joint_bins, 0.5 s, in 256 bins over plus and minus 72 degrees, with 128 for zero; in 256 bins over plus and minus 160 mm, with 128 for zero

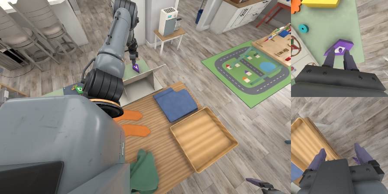R joints 41 -12 9 79 -36 -115 34, 628 -158 221, 14 2 -99, -2 -100 -2, 94. L joints 138 69 119 72 18 33 103, 106 801 84, 0 0 -100, 12 99 0, 30. Torso joints 548. Base. Head 86 63. Camera 165 63 781, 3 45 -89, 100 -7 0

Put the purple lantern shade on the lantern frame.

128 128 128 128 128 128 128 255 126 129 133 125 125 130 127 81 128 128 128 128 128 128
